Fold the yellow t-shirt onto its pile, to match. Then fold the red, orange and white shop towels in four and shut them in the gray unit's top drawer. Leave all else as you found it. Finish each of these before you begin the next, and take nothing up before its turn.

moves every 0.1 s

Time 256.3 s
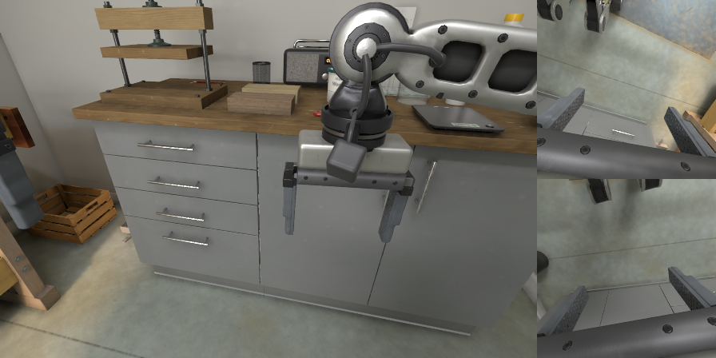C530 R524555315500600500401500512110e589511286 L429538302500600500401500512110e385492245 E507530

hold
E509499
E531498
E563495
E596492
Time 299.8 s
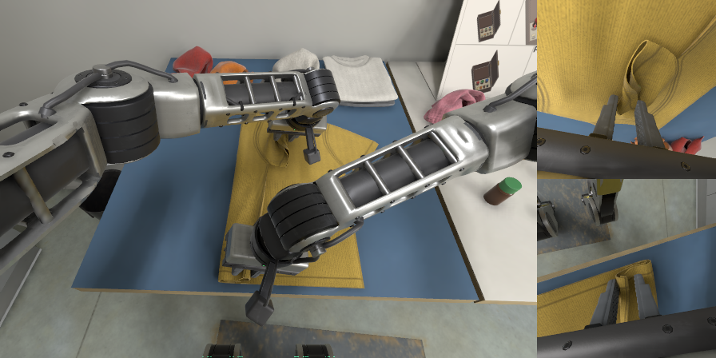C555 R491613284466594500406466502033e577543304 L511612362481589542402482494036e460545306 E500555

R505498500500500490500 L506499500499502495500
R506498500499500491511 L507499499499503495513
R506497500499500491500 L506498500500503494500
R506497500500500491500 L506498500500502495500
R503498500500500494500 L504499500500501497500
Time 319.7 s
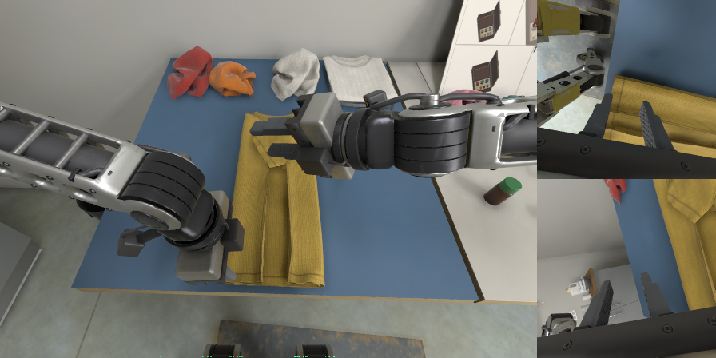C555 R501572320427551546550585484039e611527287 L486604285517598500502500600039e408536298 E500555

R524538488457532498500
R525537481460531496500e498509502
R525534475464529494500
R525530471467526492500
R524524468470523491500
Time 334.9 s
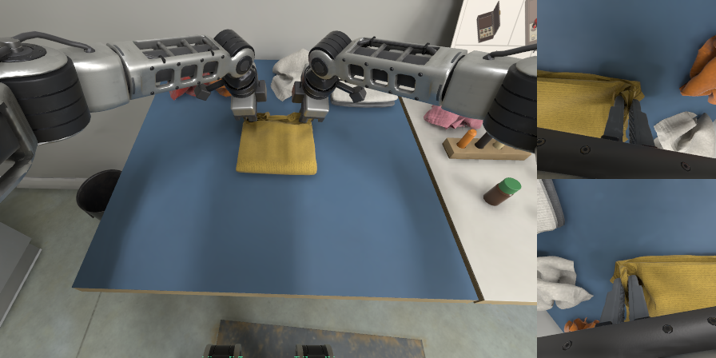C555 R523611378490594534499534406011e574541306 L492611379511594534502466594011e441540308 E500555

R500501504502500500510 L500501504502500500510
R500498504 L500498504
R500498504501500500511 L500499504501500500511
R500498505 L500499504502500500500
R500498505502500500500 L500499505502500500500
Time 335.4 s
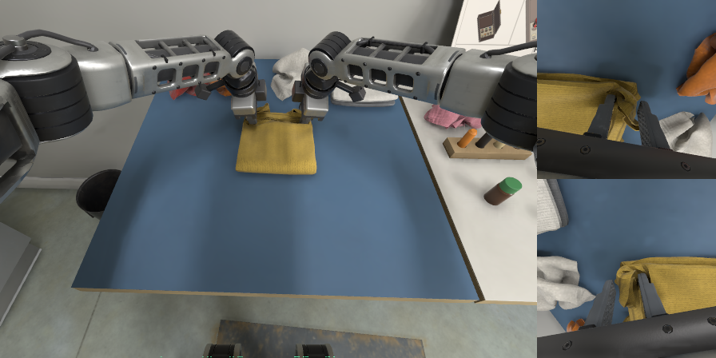C555 R524611380490593536499536407032e573541306 L492611381511593536502463593032e442539308 E500555

R499499506504500500500 L500499507503500500497
R500500509504500500500 L500500509504500500500
R501501510504500500500 L500501510505500500500
R500501510505500500496 L500501510505500500497
R500501509505500500497 L500501510504500500500
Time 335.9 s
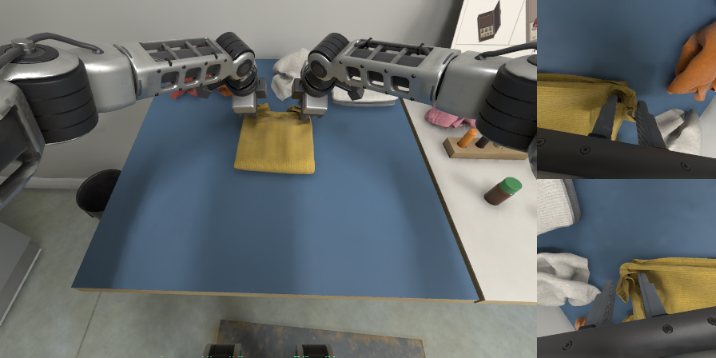C555 R524611385490590543499543410029e572542306 L492611386511590543502457590026e443540308 E500555

R500501510504500500500 L500501510504500500500
R501501510503500500500 L500501510504500500500
R500501510503500500500 L500501509504500500500
R500500509504500500500 L500500509503500500500
R500501509504500500496 L500500510503500500497
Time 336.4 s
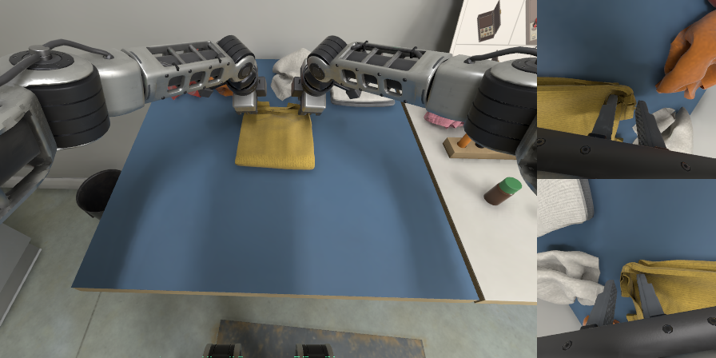C555 R524611390490587549499549413029e569543306 L492611391511587549502451587026e447542308 E500555

R500501510504500500500 L501500510504500500508
R501499509503500500503 L500499509504500500504
R503489505502500500500 L498490505
R505478501 L496479501501500500503
R506472499 L494472499
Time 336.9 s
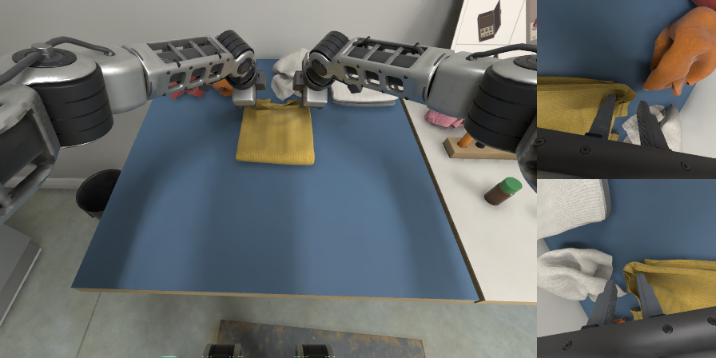C555 R525607393490584553499553415028e570541307 L492607394511584553502447585030e446540308 E500555

R505474498e513483501 L494474498
R503484499 L496484499
R502494499500500500503
hold
L500500500
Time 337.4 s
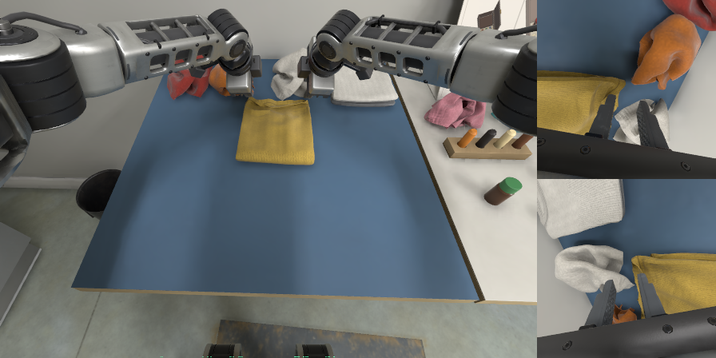C555 R526599392490584553499553415031e574537307 L490599394511584553502447585030e441536309 E500555

hold
hold
hold
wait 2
R498500497499506502505 L493497493498500500500e489492500
R497499493497512504511 L485495485496500500503
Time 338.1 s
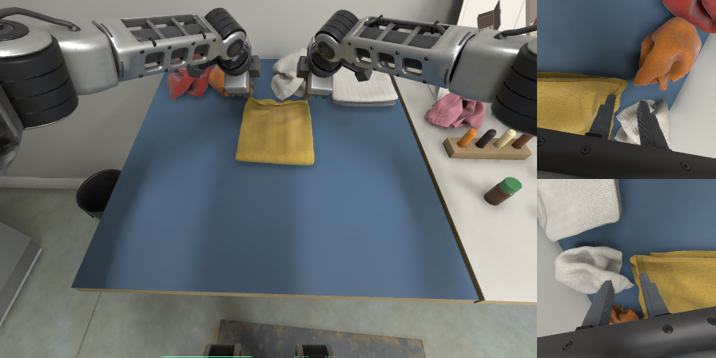C555 R526600391492585552492552415042e573537307 L488599392511585551502448586030e440535309 E500555

R496498491497514505500 L481493481496500500500
R496498491497514505505 L482494480496500500500
R497498491497514506500 L482493481496500500500
R496498491497515506506 L482493481495500500500
R496498491496515505500 L482493481495500500500
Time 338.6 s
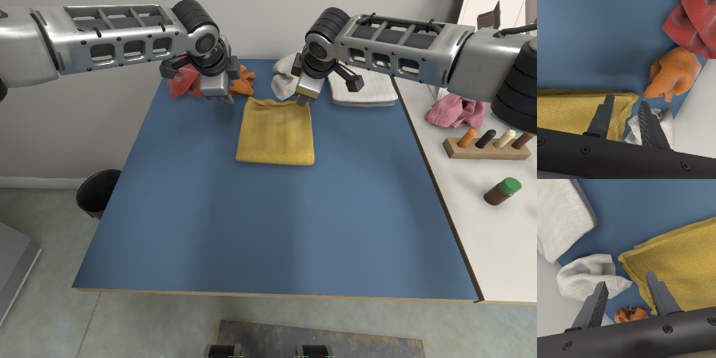C555 R524598387497587549465545418053e573536307 L478595381511589545502455589033e425530307 E500555

R496499491496514505506 L482494481496500500504
R496499491497514506500 L482494481496500500500
R497499491497514506505 L482494481496500500500
R497498491497514505500 L482493481495500500500
R496498491496514505506 L482493481495500500503e480491490
